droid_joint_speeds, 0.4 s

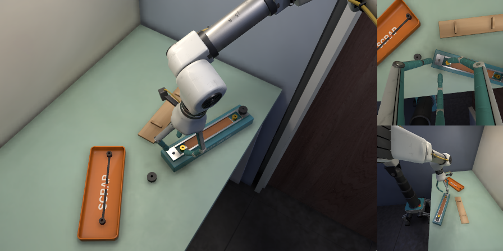R joints 101 48 -126 108 -105 58 11, 493 -216 95, 20 -4 -98, -59 -80 -8, 48, tips 0 -30 199, 27 15 200, -26 15 199. Torso joints 418. Base. Camera 250 208 881, 26 -51 -82, -86 -51 5

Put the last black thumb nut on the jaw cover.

[-0.18, -0.39, 0.12, -0.52, 0.54, 0.09, -2.05, 0.73, 0.000, 0.000, 0.000, 0.000, 0.000, 0.000, 0.000, 0.000, 0.000, 0.007, 0.000, 0.000, 0.000]
